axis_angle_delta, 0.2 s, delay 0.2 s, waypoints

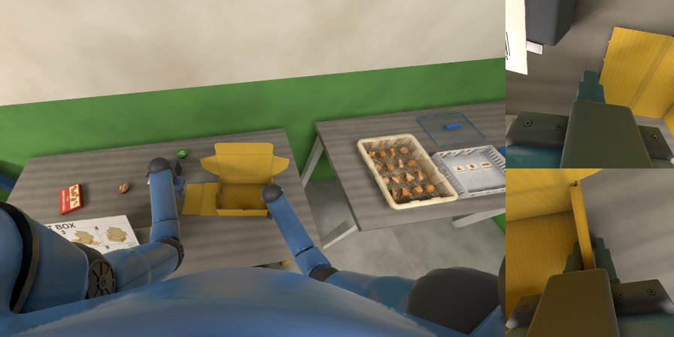R 503 -64 804, 44 -7 -89, 6 -99 11, 19. L 467 367 822, 0 1 -100, 6 -100 -1, 0. Base. Camera 96 5 1668, 53 3 -85, 6 -100 0

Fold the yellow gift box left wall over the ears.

right position: -0.1 -0.3 -1.0; rotation: -0.54 -0.84 0.04 1.2; gripper: 1.7
left position: 0.2 -0.6 -2.4; rotation: 0.09 0.99 0.06 0.1; gripper: 0.0
base: 0.0 0.0 0.0
